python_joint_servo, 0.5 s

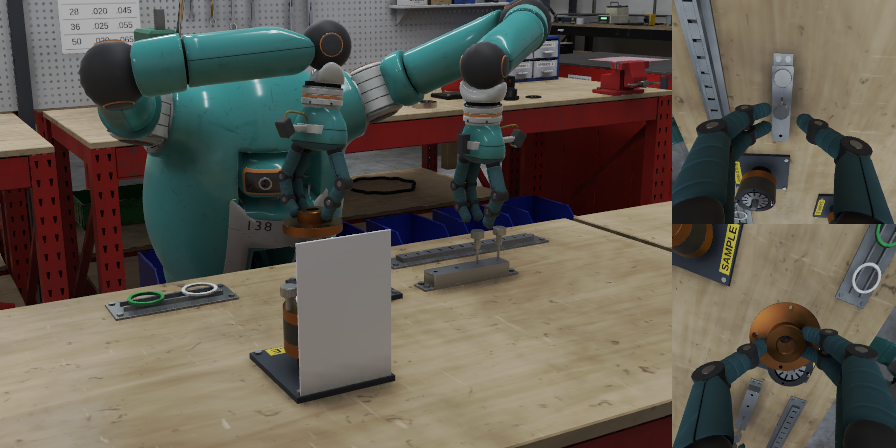R joints 124 52 -74 101 -78 101 53, 479 -91 1009, 7 -14 -99, -92 -40 0, 35, tips 0 -25 145, 12 27 146, -12 26 146. L joints 136 70 -104 104 -67 78 55, 498 192 967, 0 0 -100, 100 -1 0, 27, tips 0 23 145, 12 -22 147, -12 -22 147. Torso joints 406. Base. Camera 1627 -632 1320, -86 43 -26, 45 89 -2
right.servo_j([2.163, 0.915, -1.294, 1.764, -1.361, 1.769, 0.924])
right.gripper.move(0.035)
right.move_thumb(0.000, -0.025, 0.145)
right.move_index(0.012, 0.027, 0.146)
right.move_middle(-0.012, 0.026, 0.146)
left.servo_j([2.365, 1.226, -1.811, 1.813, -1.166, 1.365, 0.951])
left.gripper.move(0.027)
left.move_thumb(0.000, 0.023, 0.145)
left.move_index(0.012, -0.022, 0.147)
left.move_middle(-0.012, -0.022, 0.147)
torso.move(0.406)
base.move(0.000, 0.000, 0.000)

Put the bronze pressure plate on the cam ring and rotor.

right.servo_j([2.221, 0.740, -1.349, 1.751, -1.306, 1.705, 1.270])
right.gripper.move(0.020)
right.move_thumb(0.000, -0.001, 0.135)
right.move_index(0.012, 0.006, 0.139)
right.move_middle(-0.012, 0.007, 0.140)
left.servo_j([2.370, 1.226, -1.817, 1.815, -1.163, 1.362, 0.952])
